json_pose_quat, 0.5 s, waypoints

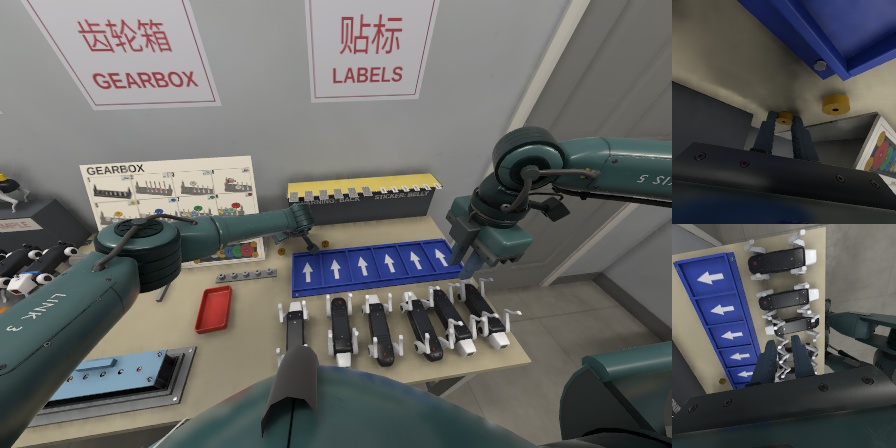R 331 -272 202, -1 0 -100, -100 -8 1, 21. L 650 82 19, 55 31 -77, -49 87 0, 22. Base. Head -8 42. Camera 112 -12 533, 74 -10 -67, -14 -99 0
{"right": {"position": [0.331, -0.272, 0.202], "rotation": [0.002, 0.735, -0.678, -0.002], "gripper": 0.021}, "left": {"position": [0.650, 0.082, 0.019], "rotation": [0.326, -0.238, 0.911, 0.086], "gripper": 0.022}, "base": [0.000, 0.000, 0.000], "head": [-0.139, 0.731]}

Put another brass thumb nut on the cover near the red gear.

{"right": {"position": [0.442, -0.183, 0.178], "rotation": [0.025, 0.878, -0.475, 0.045], "gripper": 0.039}, "left": {"position": [0.527, 0.088, 0.076], "rotation": [0.215, -0.224, 0.949, 0.051], "gripper": 0.000}, "head": [-0.140, 0.729]}
